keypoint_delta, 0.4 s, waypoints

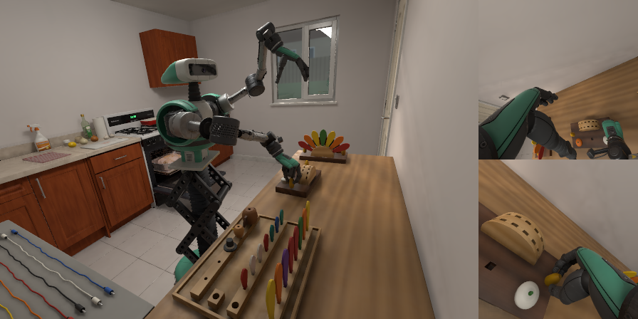R 209 452 950, 1 100 -2, 84 -2 -54, 20, tips 16 28 125, 24 64 126, 6 62 125, -10 43 56, -22 42 51. L 222 9 1007, 0 100 0, -97 0 24, 96, tips 15 12 123, 21 -106 124, 4 -106 125, -13 -107 122, -28 -104 102. Base. Camera 1402, -3 33 94, 100 8 0

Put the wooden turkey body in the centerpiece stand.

R498464499462500524538498478t500477500i500524500m500527500r500498508l501498507 L500500500 B500500500
